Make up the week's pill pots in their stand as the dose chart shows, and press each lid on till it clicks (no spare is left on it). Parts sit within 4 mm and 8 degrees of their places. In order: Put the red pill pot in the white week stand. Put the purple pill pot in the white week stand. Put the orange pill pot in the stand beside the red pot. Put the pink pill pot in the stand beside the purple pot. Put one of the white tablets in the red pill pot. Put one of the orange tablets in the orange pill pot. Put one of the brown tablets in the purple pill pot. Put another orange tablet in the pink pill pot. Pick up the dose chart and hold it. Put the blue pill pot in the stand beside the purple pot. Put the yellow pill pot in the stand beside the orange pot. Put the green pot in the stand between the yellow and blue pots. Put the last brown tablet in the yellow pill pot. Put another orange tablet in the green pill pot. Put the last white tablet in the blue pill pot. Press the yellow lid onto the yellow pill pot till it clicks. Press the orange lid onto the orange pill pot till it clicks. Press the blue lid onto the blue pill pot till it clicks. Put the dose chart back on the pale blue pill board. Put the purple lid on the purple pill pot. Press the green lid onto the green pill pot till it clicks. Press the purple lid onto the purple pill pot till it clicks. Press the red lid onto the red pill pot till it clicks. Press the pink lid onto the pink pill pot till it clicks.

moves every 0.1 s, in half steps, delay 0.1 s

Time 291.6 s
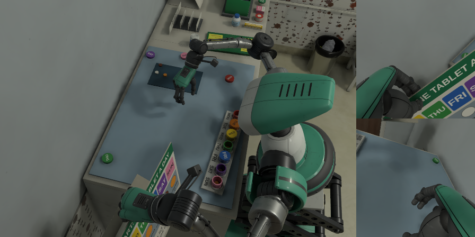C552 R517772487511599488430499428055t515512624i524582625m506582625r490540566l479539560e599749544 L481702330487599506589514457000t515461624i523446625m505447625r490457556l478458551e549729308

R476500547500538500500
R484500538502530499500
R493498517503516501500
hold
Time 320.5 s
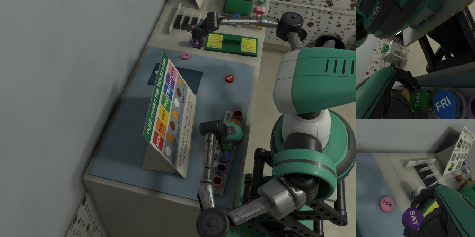C552 R530763566500600500470500596038t516521624i524573625m506574625r489543556l478542551e624720543 L557776430494597525404502471037t515480624i524428626m506428625r490457556l478458551e532738332

L499502504488500496500m500504499
L498502505481500494500t500491499
L498502505478500493500i500505499
L498502505479500495500t500492499m500503499e485488535
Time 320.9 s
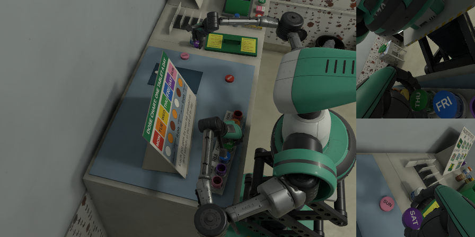C552 R530763566500600500470500596038t515521624i524573625m507574625r489543556l478542551e624720543 L557777431497598517404502471038t515481625i524428626m506428625r490457556l478458551e530738337

L499504504479500495500t500493499i500504499r500500501l500500501
L501504502482500496500
L501502502490500497500m500502499r500500502l501501501
Li499504499m500503499l501501501
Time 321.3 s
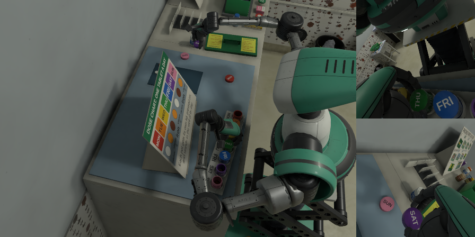C552 R530763566500600500470500596038t515521624i524573625m507574625r489543556l478542551e624720543 L557777431501600504404502471038t515481625i524428626m506427625r490457556l478458551e528736344

Lt501492498
Lt501491498i499505499m500504499r500500499
Lt502490498l500499499
Lt502485497i499508498m500507498
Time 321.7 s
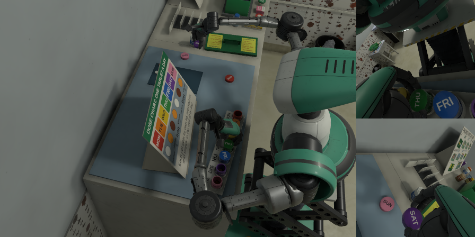C552 R530763566500600500470500596038t515521624i524573625m507574625r489543556l478542551e624720543 L557778431502600501404502471038t515480624i524428625m506427625r490457558l478459552e528736345

L500502500t503474494i498514497m499512497
Lt503466489i498518495m499516494
L500504500m499515495
L500508500i498518495m500516495r500500499
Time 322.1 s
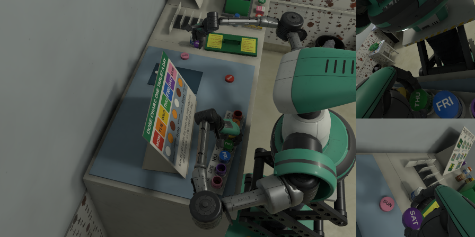C552 R530763566500600500470500596038t515521624i524573625m507574625r489543556l478542551e624720543 L557778431502600501404502471036t515479624i524428625m506428625r490457557l478458551e528736345

L500510500t503468490m500515495
L500514500t502472492i497516496m500513496r500499499
Rt501510499 L500516500t502473492
L500518500t502474493i498515497m500512497
